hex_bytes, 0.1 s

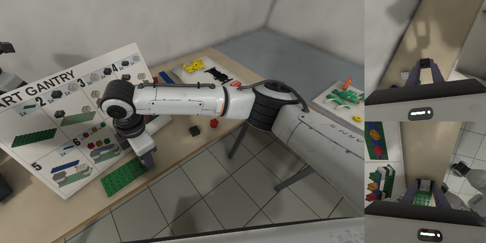R -120 468 220, 0 100 0, 61 -1 -79, 48. L -508 410 379, 4 99 17, 96 1 -28, 30. Base. Head -6 52. Camera 1292, 0 78 62, 100 0 0

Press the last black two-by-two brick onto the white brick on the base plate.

8148027A68008008009F580F8697327E37FB8DBDF5800800800800800
